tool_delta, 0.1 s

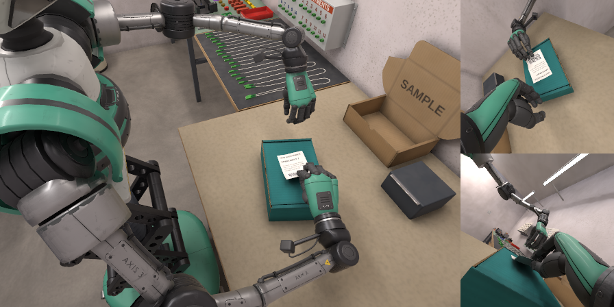R 168 582 413, -8 52 85, -5 -85 52, 0, tips 15 40 124, 21 50 125, 5 53 125, -12 49 122, -27 49 109. L 158 553 614, -4 98 18, -26 -18 95, 15, tips 15 -31 125, 21 -62 125, 4 -61 126, -13 -62 122, -27 -64 109. Base. Camera 693, -3 76 65, 100 4 0

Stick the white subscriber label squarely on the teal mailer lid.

R499487503510500499501t500506498i499496498m499498499r500500500l500500500 L500500500500500500499t500500500i500500500m500500500r500500500l500500500 B500500500
